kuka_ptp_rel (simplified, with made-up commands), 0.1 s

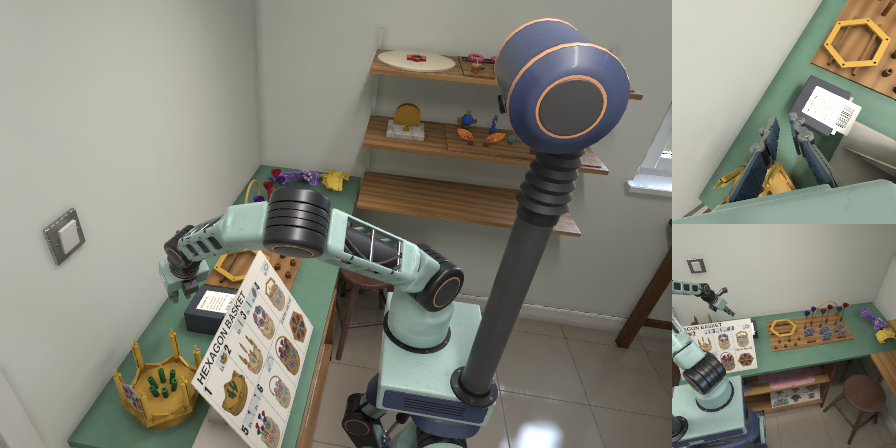R joints -43 51 -54 103 35 26 25, 620 -61 178, 34 -36 -87, -72 -69 0, 20. Torso joints 382. Base. Camera 141 705 970, 10 -83 -55, -99 -15 6

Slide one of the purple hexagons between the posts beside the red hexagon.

PTP_REL {A1 2.66, A2 0.62, A3 -0.19, A4 -0.48, A5 0.28, A6 0.59, A7 0.50}
